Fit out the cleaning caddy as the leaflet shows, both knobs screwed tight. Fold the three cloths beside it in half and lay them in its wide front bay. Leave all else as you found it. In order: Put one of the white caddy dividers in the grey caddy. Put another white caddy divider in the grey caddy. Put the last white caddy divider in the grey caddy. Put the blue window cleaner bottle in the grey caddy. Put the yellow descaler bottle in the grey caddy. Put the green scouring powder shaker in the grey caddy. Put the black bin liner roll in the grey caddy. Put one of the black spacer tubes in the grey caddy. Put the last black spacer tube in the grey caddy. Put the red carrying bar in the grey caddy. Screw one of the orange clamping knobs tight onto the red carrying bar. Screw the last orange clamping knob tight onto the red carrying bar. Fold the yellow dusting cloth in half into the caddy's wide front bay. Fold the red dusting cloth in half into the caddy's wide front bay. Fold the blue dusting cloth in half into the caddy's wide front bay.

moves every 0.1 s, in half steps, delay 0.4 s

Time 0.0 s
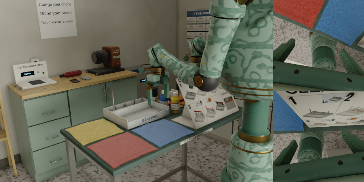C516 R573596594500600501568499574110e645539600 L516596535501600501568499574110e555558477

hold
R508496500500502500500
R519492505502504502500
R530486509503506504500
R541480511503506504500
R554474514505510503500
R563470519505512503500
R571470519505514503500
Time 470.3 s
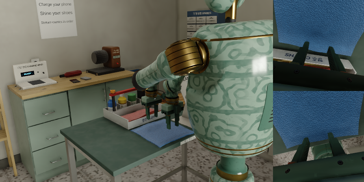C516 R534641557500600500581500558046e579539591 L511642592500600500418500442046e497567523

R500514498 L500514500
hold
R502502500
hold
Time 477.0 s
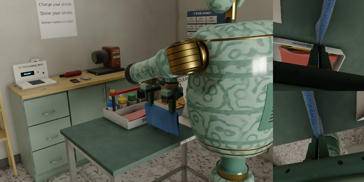C516 R533620558500600500580500560004e584529594 L509620592500600500420499440004e490560523

R493474518500474500500 L468474484500474500500
R493480518500472500500 L470482483498472500500
R493486518500472500500 L472486483498472500500
R495490517500472500500 L474488482500472500500
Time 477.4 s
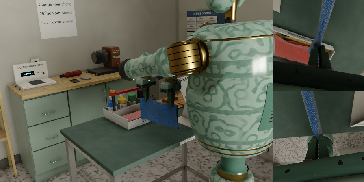C516 R532612561500600500569500573004e587524596 L503613589500600500431500428004e484555520

R493492518500472500500 L474492480500472500500
R493494516500472500500 L476494480500470500500
R491494518500472500500 L476494480500472500500
R491494518500472502500 L478494482500472500500
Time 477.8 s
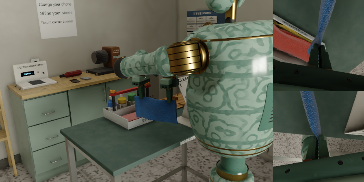C516 R531608565500600500553500585004e589524597 L496609586499600499447499415004e478551517

R489496518500472502500 L480494481500472500500
R490496520500472500500 L480494479500472500500
R490496520500470500500 L480496479500472500500
R488496521502470502500 L482496479500470500500
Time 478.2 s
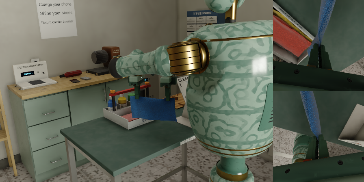C516 R529606569501600500535500594004e590525598 L491608582500600500465499406004e474550513

R488498521502472502500 L484498481500470500500
R487498519500472500500 L486498480500472500500
R486498521500472500500 L486496480500472500500
R486498521500472500500 L488496480500472500500
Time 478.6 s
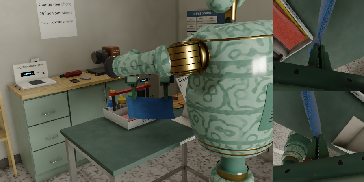C516 R527606574500600500514500599004e591528599 L487607578500600500485500401004e470549508

R485498519500472500500 L488498480500472500500
R483498519500472502500 L490498481500472500500
R482498522500472502500 L492498481500470500500
R482498522500472500500 L495498483500472500500
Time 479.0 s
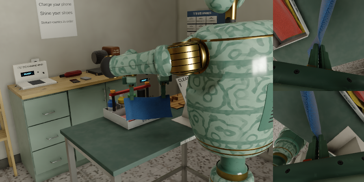C516 R524606578500600500494500600004e591530599 L483606574500600500506500400004e467547504

R481498520502472500500 L495498483500472500500
R483498517502472502500 L497496482500472500500
R483498517500472502500 L496496480500472500500
R481498520500472500500 L497498482500472500500
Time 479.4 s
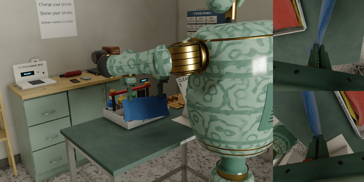C516 R521605583500600499474501596004e590533598 L481606570500600500527500404004e464546501

R483498517500476500500 L497498486500476500500
R486498513500480502500 L498498488500480500500
R492498510500486502500 L500498490500486500500
R495498507502490500500 L501498494500490500500
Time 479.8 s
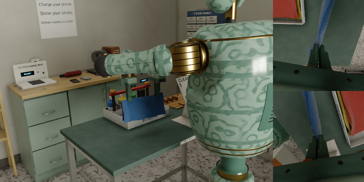C516 R517605587500600500455500589004e587536597 L480606567499600500546500411004e462545497

L499498496
R498498500500498500500
hold
hold
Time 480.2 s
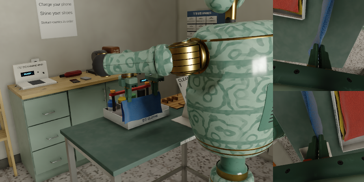C516 R514605590500600500444500583004e585538596 L480605564500600500556500417004e461544495

R502500500
hold
R502500500
R504500499
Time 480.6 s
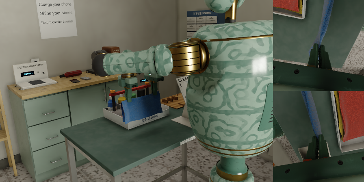C516 R514605590500600500442500582004e585538595 L480605564500600500558500418004e460543495

hold
hold
hold
hold
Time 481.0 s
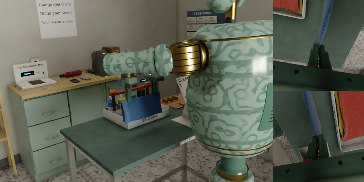C516 R514605590500600500442500582004e585538595 L480605564500600500558500418004e460543495

hold
hold
hold
hold
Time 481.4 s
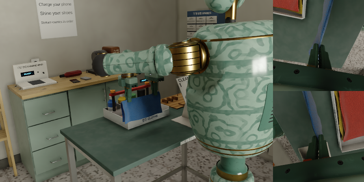C516 R514605590500600500443500582004e585538596 L480605564500600500558500418004e460543495

hold
hold
B502500500
B505500500
B509500500
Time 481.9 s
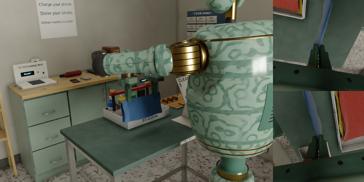C516 R514605590500600500443500582004e585538596 L480605564500600500558500418004e460543495

B514500500
B518500500
B520500500
L500500500 B521500499
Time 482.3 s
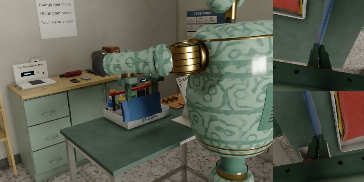C516 R514605591500600500443500582004e585538596 L479605565500600500558500418004e460543496

B523500499
B523500500
B523500500
B522499500
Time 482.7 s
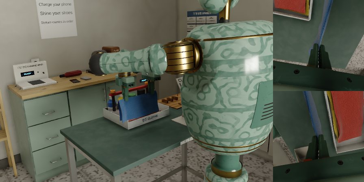C516 R509605597500600500443500582004e581538602 L475605571500600500558500418004e456543501

B520499500
B516500500
B513500499
B509500500
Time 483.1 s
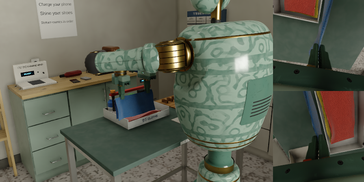C516 R504605605500600500443500582004e575538610 L470606579500600500557500418004e450543509

B505500500
hold
hold
hold
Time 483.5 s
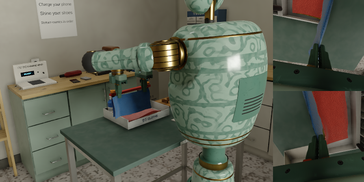C516 R500605611500600500443500582004e571538616 L466606585500600500557500418004e446543515

hold
hold
hold
hold
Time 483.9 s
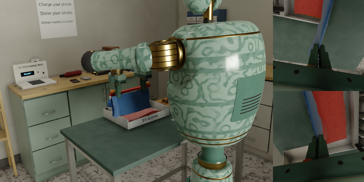C516 R499605611500600500443500582004e571538617 L465605586500600500557500418004e446543516

hold
hold
hold
hold
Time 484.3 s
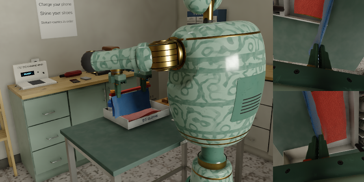C516 R499605612500600500443500582004e571538617 L465605586500600500557500418004e446543516

hold
hold
R506498511502500502500 L506498511502500502500
R513498524505500503500 L513498524
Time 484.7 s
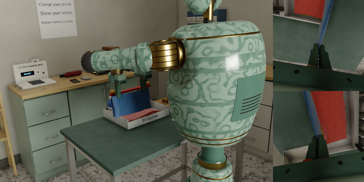C516 R499605611500600500443500582004e571538617 L465605586500600500557500418004e446543516

R517498536505498503500 L519500535505498503500
R518498539505498503500 L522500539507498505500
R518500539505500503500 L520500539507498505500
R517498537507500505500 L519498537507500505500
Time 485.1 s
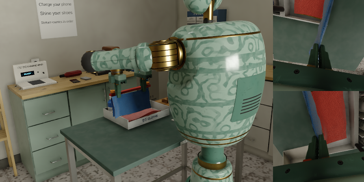C516 R500605612500600500443500582004e571538617 L465605586499600500557501418004e446543517

R520498539507498505500 L519498537
R518498539507498505500 L520498539507500505500
R515500538507500505500 L518500539507498505500
R513502538507500505500 L513502538507498505500
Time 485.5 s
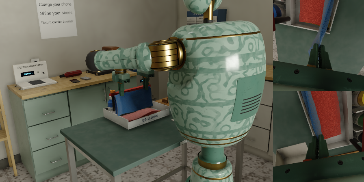C516 R503605620497600504443496582004e576538620 L470606594497600504558505418004e450544523

R510504541507500507500 L509504539509500506500
R506506542510500508500 L505506540512500508500
R499508539512500508500 L500508541512500508500
R493512538514500508500 L491512538514500510500
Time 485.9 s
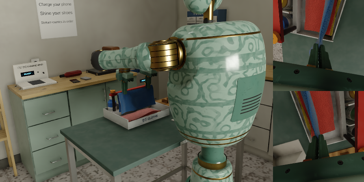C516 R507605628494599508443490581004e582539623 L473606603494600507558510419004e454545530

R486518535514500510500 L486518535514500512500
R484522532516500511500 L484522532516500511500
R483526530517500513500 L481526530516500511500
R482528526517500513500 L480526526517500513500
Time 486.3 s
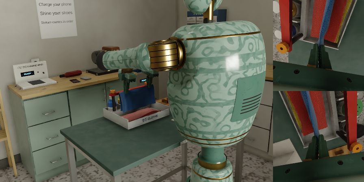C516 R508606637489598514443482580004e585540624 L475607611490599514557517420004e459546535

R484526523514500512500 L484526521516500511500
R485522519514500510500 L485522519514500510500
R488518512512500508500 L488518512512500508500
R493512507 L494512509507500507500
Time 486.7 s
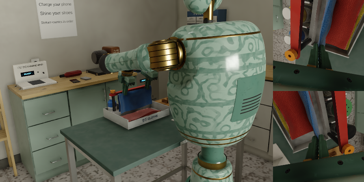C516 R505611644483595525445470578004e585544624 L472612618483596524555529422004e461550536

R497504505505500503500 L497504505505500503500
hold
hold
R502500498
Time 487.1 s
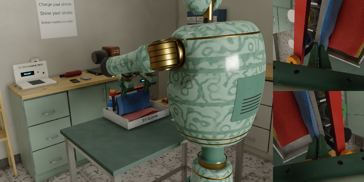C516 R502616648477591533447459574004e585548623 L469617623477592532553540425004e462554536

hold
hold
L500500498
R498502502 L498502500502500502500
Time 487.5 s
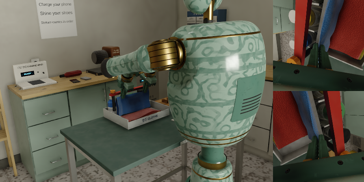C516 R501617649476590535448457574004e585549623 L468618623476591534553542426004e462554536

R497506505500500502500 L497506505504500501500
R497508505503500504500 L495508505505500503500
R498508502502500502500 L496508503502500502500
R502510500500500500500 L500508500
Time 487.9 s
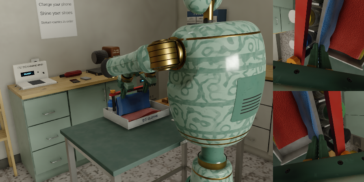C516 R502617649476590535448457574004e585549623 L468618623476591534553542426004e462554536

R504510497 L502510498500500500500
R505508493498500498500 L505508493498500498500
R506506491 L506506491
R506504491498500498500 L506506491498500498500
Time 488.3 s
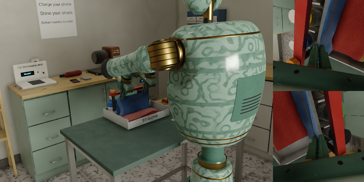C516 R501619650475590535448456574004e585550623 L467620624475590536552544427004e462556536

R506506491497500496500 L506506491496500499500
R506506491495500497500 L508504490495500497500
R508506490495500497500 L508504488495500497500
R508504490495500497500 L506506489497500496500
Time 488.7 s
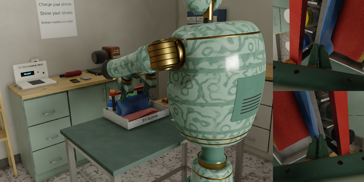C516 R502621649475591534448458574004e585551622 L468622623476591535553542426004e463556536

R508504488e500494502 L506506491497500496500
R506504491495500497500 L506506491495500497500
R507506493495500495500 L508506490493500497500
R508508490493500495500 L508506490493500495500
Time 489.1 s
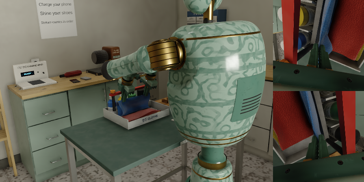C516 R503622647477592531447462575004e585552622 L469623621478592532553539425004e463557535

R508508488493500495500 L506508491493500495500
R506506489493500495500 L506508491493500495500
R506506491493500495500 L506508491493500495500
R506506491493500495500 L506506491493500495500
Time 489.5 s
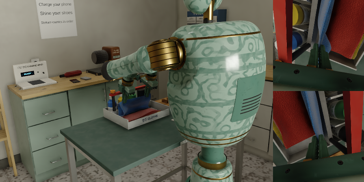C516 R504623645480594528446466577004e585551622 L471624619480594529554535424004e463557535

R509508492493500493500 L506506491493500495500
R508508490493500493500 L506506491493500495500
R506506491493500495500 L506508491493500495500
R506506491495500497500 L508508490495500495500
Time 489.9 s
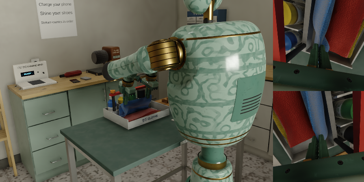C516 R506625643483596523445471578004e584552622 L472626617483596524555529422004e463558536

R506508491495500497500 L508508490495500495500
R506508491495500495500 L506508491495500497500
R506508491493500495500 L506508491493500497500
R506508491493500495500 L506508491493500495500
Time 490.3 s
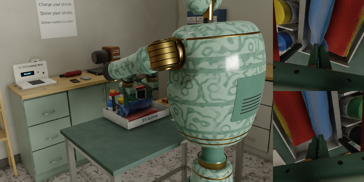C516 R507627641486597518444477579004e583553622 L473628616486597519556523421004e464559536

R508508490 L506508491495500495500
R506508491495500497500 L506508491495500497500
R506508491495500495500 L506508491495500497500
R506506491495500495500 L506506491495500497500
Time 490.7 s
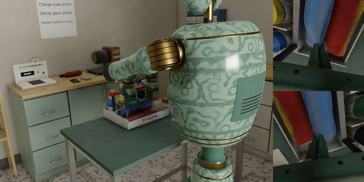C516 R508629640489598515443482580004e583554621 L475630614489598516557519420004e465560536

R507506493495500497500 L506506491495500497500
R507508493495500497500 L506508491495500497500
R506508491495500497500 L507508493493500495500
R506508491495500497500 L506508491
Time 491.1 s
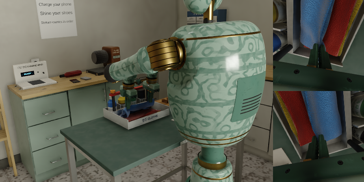C516 R509631638492599511443486581004e582555621 L476632612492599512557515419004e465560536

R506506491495500497500 L506508491495500497500
R506506491495500497500 L506508491
R506506491495500497500 L506506491495500497500
R507508493495500497500 L506506491
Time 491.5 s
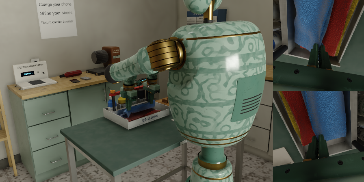C516 R511633636494599508442490581004e582556620 L477634610494599509557510419004e466561537

R507508493 L505506493498500498500
R506506491498500498500 L507508493498500498500
R506506491497500496500 L506506491497500496500
R507506493 L506506491
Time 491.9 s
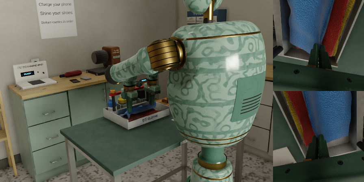C516 R512634634496600505442493581004e582557620 L478635609496600506558507419004e466562537

R506508491498500498500 L504506491498500498500
R508508490498500498500 L506508491496500499500
R508506490498500498500 L506508491
R506506491498500498500 L506508491498500498500
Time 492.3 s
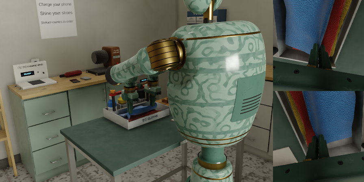C516 R513636633497600503442496581004e582557620 L479637607497600504558505418004e466563536

R506506491495500497500 L506506491497500496500
R506506491 L506506491
R506506491 L506506491498500498500
R505506493498500498500 L505506493e500496502
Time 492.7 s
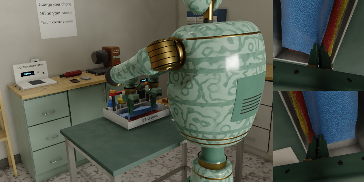C516 R514638631498600502442497581004e583558620 L481639606498600502558503418004e467564536

L503502495498500498500
hold
hold
R502498500500500500518 L500500500500500500518
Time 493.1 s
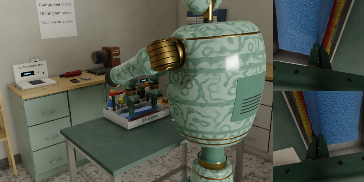C516 R515639629499600500442500581004e583559620 L482640604500600501558501418004e466565535

hold
hold
hold
hold
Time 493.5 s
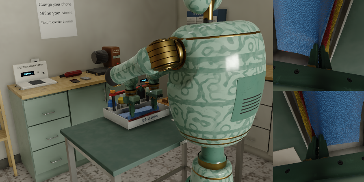C516 R516640629500600499442501582004e583559619 L482641603500600500558500418004e466564535

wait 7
R503488495 L505488493
R506476491502500500500 L508476488
R506466487 L507466484
R505462483502500500538 L505460483500500502538
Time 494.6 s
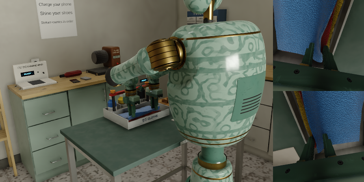C516 R516639629500600499442501582022e583559619 L482641603500600500558500418022e467564535

R500454480 L496452480
R496448476e500462510 L493446475
R491444473 L491442471498500498500
R491444471498500500520 L488444468498500498520
